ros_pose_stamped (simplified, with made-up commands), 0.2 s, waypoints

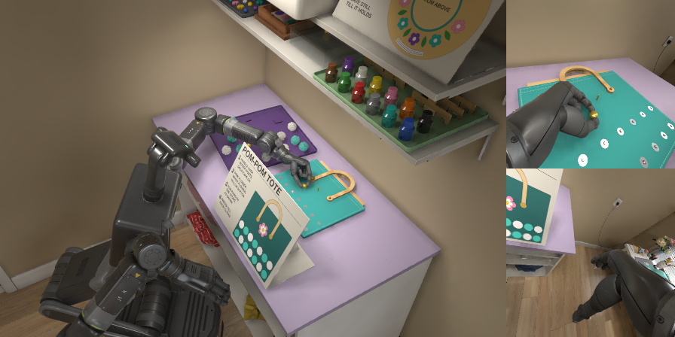R 320 -345 1043, 0 0 -100, 100 0 0, 96, tips 15 -12 123, 21 106 124, 4 106 125, -13 107 122, -28 104 102. L 610 277 831, 23 -73 -65, -96 -29 -1, 4, tips 15 -33 124, 16 -60 125, 7 -45 63, -10 -43 56, -22 -41 51. Base. Camera 514 -955 2060, -6 73 -68, 100 6 -3
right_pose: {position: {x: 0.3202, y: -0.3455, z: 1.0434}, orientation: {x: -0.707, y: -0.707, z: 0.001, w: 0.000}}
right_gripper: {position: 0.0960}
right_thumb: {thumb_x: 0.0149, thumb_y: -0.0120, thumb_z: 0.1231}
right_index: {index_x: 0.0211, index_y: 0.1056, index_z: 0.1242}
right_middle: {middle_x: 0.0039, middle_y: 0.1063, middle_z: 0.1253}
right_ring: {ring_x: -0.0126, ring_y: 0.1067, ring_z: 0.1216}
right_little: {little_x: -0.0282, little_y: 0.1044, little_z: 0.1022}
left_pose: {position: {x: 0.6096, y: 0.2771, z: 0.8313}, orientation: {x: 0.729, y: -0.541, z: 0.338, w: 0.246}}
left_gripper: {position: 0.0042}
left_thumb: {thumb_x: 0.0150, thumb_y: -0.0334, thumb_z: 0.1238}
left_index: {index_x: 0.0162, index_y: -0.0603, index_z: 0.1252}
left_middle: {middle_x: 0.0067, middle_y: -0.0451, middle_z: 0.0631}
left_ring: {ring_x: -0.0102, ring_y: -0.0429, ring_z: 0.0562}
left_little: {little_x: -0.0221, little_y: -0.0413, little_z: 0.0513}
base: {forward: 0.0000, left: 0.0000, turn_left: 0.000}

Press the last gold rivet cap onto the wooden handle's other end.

right_pose: {position: {x: 0.3202, y: -0.3454, z: 1.0435}, orientation: {x: -0.707, y: -0.707, z: 0.001, w: 0.000}}
left_pose: {position: {x: 0.6096, y: 0.2766, z: 0.8276}, orientation: {x: 0.727, y: -0.540, z: 0.341, w: 0.251}}
left_gripper: {position: 0.0000}
left_thumb: {thumb_x: 0.0158, thumb_y: -0.0429, thumb_z: 0.1210}
left_index: {index_x: 0.0175, index_y: -0.0503, index_z: 0.1221}
left_middle: {middle_x: 0.0066, middle_y: -0.0452, middle_z: 0.0637}
left_ring: {ring_x: -0.0107, ring_y: -0.0432, ring_z: 0.0566}
left_little: {little_x: -0.0217, little_y: -0.0413, little_z: 0.0517}
base: {forward: 0.0001, left: -0.0001, turn_left: 0.000}
